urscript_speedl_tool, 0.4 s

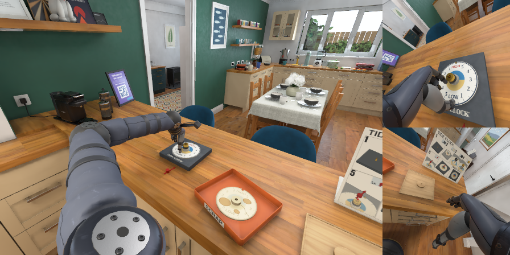R 302 305 21, 0 100 0, 87 0 49, 96, tips 15 -12 123, 21 106 124, 4 106 125, -13 107 122, -28 104 102. L -51 478 741, 0 100 0, -10 0 -100, 29, tips 15 -16 124, 15 -77 125, 7 -44 74, -10 -40 66, -21 -39 59. Camera 549, 0 45 90, 100 0 0

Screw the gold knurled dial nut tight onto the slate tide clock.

speedl(in_tool([0.002, 0.000, 0.000, 0.00, 0.00, 0.00]), a=5) # right
rq_move(0) # right
set_thumb([0.000, 0.000, 0.000]) # right
set_index([0.000, 0.000, 0.000]) # right
set_middle([0.000, 0.000, 0.000]) # right
set_ring([0.000, 0.000, 0.000]) # right
set_little([0.000, 0.000, 0.000]) # right
speedl(in_tool([0.047, -0.030, 0.001, -0.01, 0.01, -0.09]), a=5) # left
rq_move(175) # left
set_thumb([0.000, 0.000, 0.000]) # left
set_index([0.000, 0.002, 0.000]) # left
set_middle([0.000, 0.000, 0.000]) # left
set_ring([0.000, 0.000, 0.000]) # left
set_little([0.000, 0.000, 0.000]) # left
